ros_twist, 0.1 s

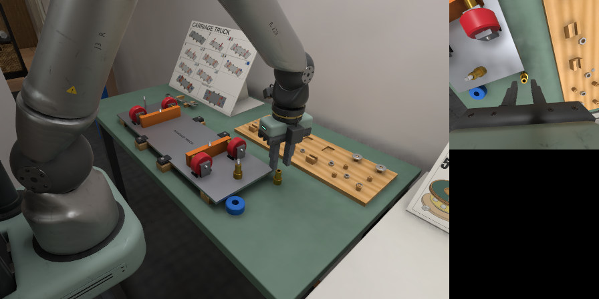R 468 -133 37, 0 0 -100, 97 -24 0, 28. Base. Camera 27 -465 423, 53 65 -55, 78 -62 1

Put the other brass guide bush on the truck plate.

twist: {linear: {x: 0.001, y: 0.000, z: -0.020}, angular: {x: 0.00, y: 0.00, z: 0.00}}
gripper: {position: 0.028}
cmd_vel: {linear: {x: 0.000, y: 0.000}, angular: {z: 0.00}}
